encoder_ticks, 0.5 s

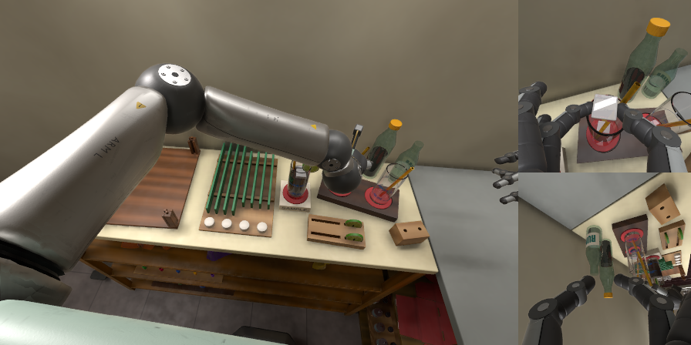R joints 107 67 -129 56 -46 58 -52, 603 -537 241, 35 60 -71, -87 50 -1, 23, tips 0 -21 145, 23 102 129, 0 20 147, -23 101 130. L joints 89 -4 -113 85 -38 -50 -125, 637 -185 188, 77 -30 -56, -36 -93 0, 23, tips 0 22 145, 23 -78 145, 0 -19 146, -23 -78 145. Torso joints 862. Base. Head 8 52. Camera 130 6 721, 61 9 -79, 14 -99 0
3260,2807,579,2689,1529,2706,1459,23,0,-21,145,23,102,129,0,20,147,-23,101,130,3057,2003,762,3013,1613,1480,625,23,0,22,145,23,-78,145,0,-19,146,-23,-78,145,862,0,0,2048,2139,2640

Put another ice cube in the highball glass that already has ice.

3260,2808,579,2689,1529,2706,1459,24,0,-22,145,23,102,129,0,21,147,-23,103,129,3057,2002,762,3013,1613,1480,625,25,0,23,145,23,-78,145,0,-20,146,-23,-77,145,862,0,0,2048,2141,2639
